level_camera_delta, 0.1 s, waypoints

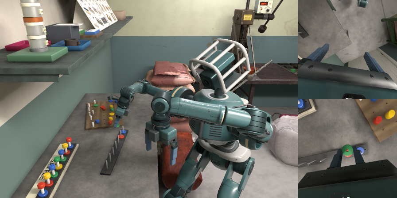R -190 653 1157, -34 94 6, 14 -1 99, 33. L 40 520 691, 0 100 0, 70 0 -72, 110. Base. Camera 752, 0 40 92, 100 0 0

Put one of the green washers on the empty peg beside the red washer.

R517502441499501498495 B501500500
